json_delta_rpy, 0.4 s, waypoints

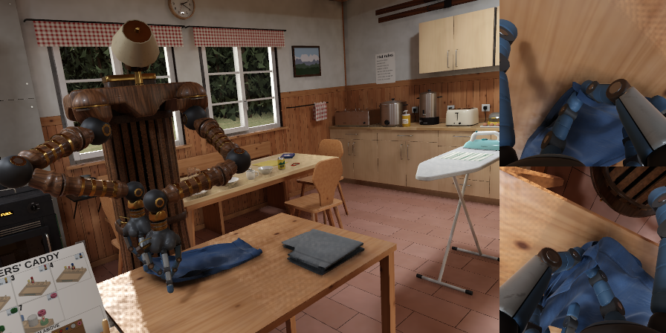R 350 -193 863, 0 -1 -100, 25 97 -1, 0, tips 0 -9 180, 115 0 177, 0 11 179, -116 0 177. L 570 -180 863, 1 0 -100, -26 -96 -1, 1, tips 0 10 179, 116 0 177, -1 -10 178, -116 0 177. Base. Camera 1796 -564 1481, -82 53 -20, 56 82 -10

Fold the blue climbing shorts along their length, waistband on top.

{"right": {"position": {"x": -2.0, "y": 16.9, "z": 25.5}, "rotation": {"roll": 1.5, "pitch": -0.1, "yaw": -0.5}, "thumb": {"thumb_x": 0.0, "thumb_y": 34.6, "thumb_z": -25.8}, "index": {"index_x": 0.1, "index_y": 0.0, "index_z": -0.1}, "middle": {"middle_x": -0.1, "middle_y": -43.3, "middle_z": -37.9}, "ring": {"ring_x": 0.4, "ring_y": 0.0, "ring_z": 0.2}}, "left": {"position": {"x": -0.7, "y": 16.6, "z": 25.1}, "rotation": {"roll": 1.4, "pitch": -0.2, "yaw": 0.4}, "thumb": {"thumb_x": 0.0, "thumb_y": -32.4, "thumb_z": -25.1}, "index": {"index_x": 0.3, "index_y": 0.0, "index_z": 0.1}, "middle": {"middle_x": 1.0, "middle_y": 42.0, "middle_z": -36.9}, "ring": {"ring_x": 0.1, "ring_y": 0.0, "ring_z": 0.0}}}
